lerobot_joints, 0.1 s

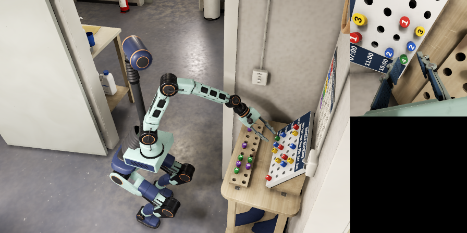R joints -27 20 -4 99 -46 23 106, 672 192 871, 73 -1 -68, -49 -70 -52, 45. Torso joints 101. Base. Camera 748 -1003 2115, -34 65 -68, 92 38 -10
{"j1.pos": -27.2, "j2.pos": 20.2, "j3.pos": -4.0, "j4.pos": 99.2, "j5.pos": -45.9, "j6.pos": 22.9, "j7.pos": 106.4, "grip.pos": 32, "t1.pos": 101.5, "forward.pos": 0.0, "left.pos": 0.0, "turn_left.pos": 0.0}

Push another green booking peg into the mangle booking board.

{"j1.pos": -14.1, "j2.pos": 18.8, "j3.pos": 7.3, "j4.pos": 94.5, "j5.pos": -27.5, "j6.pos": 33.7, "j7.pos": 84.0, "grip.pos": 32, "t1.pos": 101.4, "forward.pos": 0.0, "left.pos": 0.0, "turn_left.pos": 0.0}
